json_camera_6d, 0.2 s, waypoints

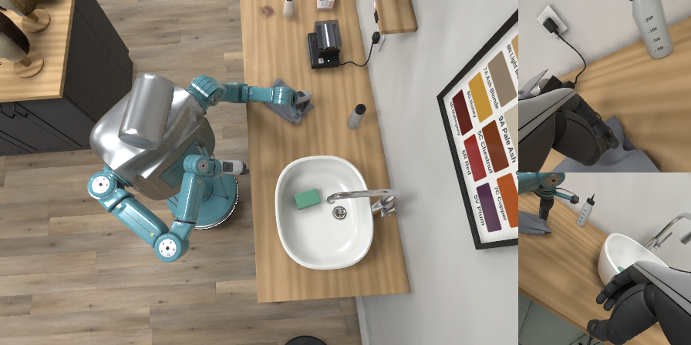R -91 -9 1278, 6 16 98, 100 -1 -6, 25, tips 15 26 124, 21 66 125, 4 67 125. L 199 -291 1484, 10 34 93, -74 65 -16, 0, tips 11 -47 119, 20 -37 120, 4 -52 124. Camera 2260, -4 -30 -95
{"right": {"position": [-0.091, -0.009, 1.278], "rotation": [0.005, -0.986, 0.164, 0.998, -0.006, -0.062], "gripper": 0.025, "thumb": [0.015, 0.026, 0.124], "index": [0.021, 0.066, 0.125], "middle": [0.004, 0.067, 0.125]}, "left": {"position": [0.199, -0.291, 1.484], "rotation": [0.661, 0.679, -0.320, -0.744, 0.649, -0.162], "gripper": 0.000, "thumb": [0.011, -0.047, 0.119], "index": [0.020, -0.037, 0.120], "middle": [0.004, -0.052, 0.124]}}

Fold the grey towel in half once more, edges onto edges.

{"right": {"position": [-0.091, -0.009, 1.278], "rotation": [0.005, -0.986, 0.164, 0.998, -0.006, -0.062], "gripper": 0.025, "thumb": [0.015, 0.026, 0.124], "index": [0.021, 0.067, 0.125], "middle": [0.004, 0.067, 0.125]}, "left": {"position": [0.192, -0.303, 1.465], "rotation": [0.659, 0.652, -0.375, -0.740, 0.651, -0.169], "gripper": 0.000, "thumb": [0.019, -0.068, 0.108], "index": [0.018, -0.024, 0.112], "middle": [0.004, -0.041, 0.118]}}
